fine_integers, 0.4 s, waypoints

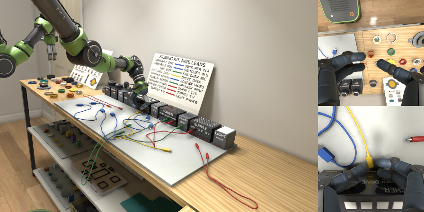R 633 -101 34, -4 0 -100, -10 100 0, 21, tips 0 -20 130, 12 18 130, -12 19 131. L 371 370 230, 0 0 -100, 18 98 0, 20, tips 0 19 130, 12 -18 131, -12 -18 131. Base. Camera -92 -966 447, 67 66 -33, 72 -69 7
63329,-10094,3397,1535,-30956,4,2107,0,-1960,12964,1152,1835,13028,-1151,1880,13089,37076,37014,22960,-2790,-31256,19,2044,0,1948,12956,1151,-1805,13059,-1152,-1805,13059,0,0,0

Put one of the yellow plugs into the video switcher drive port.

63099,-10191,3319,1814,-31053,19,2253,0,-2060,12964,1152,1935,13128,-1152,1892,13081,37073,37001,22967,-2789,-31257,15,2068,0,1958,12905,1152,-1824,13010,-1151,-1824,13010,5,2,1
